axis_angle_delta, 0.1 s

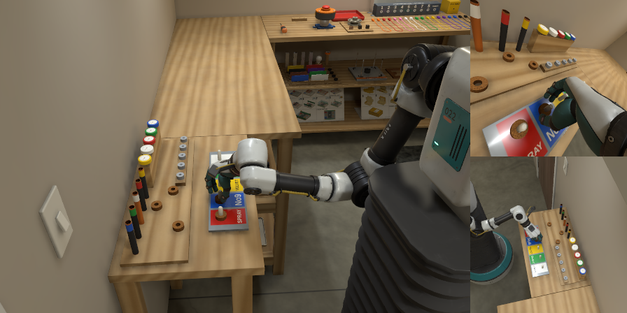R 464 -352 44, 11 -1 -99, 45 -89 6, 35, tips 15 22 125, 24 73 126, 7 72 126, -10 41 61, -21 40 55. Base. Camera 544 519 784, -12 -81 -57, -99 17 -3

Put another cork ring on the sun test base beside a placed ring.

position: 3.6 2.6 1.2; rotation: -0.07 1.00 0.00 2.0; gripper: 3.6; thumb: 0.0 -0.1 0.0; index: 0.0 -0.1 0.0; middle: 0.0 0.0 0.0; ring: 0.0 0.0 0.2; little: 0.0 0.0 0.2
base: 0.0 0.0 0.0
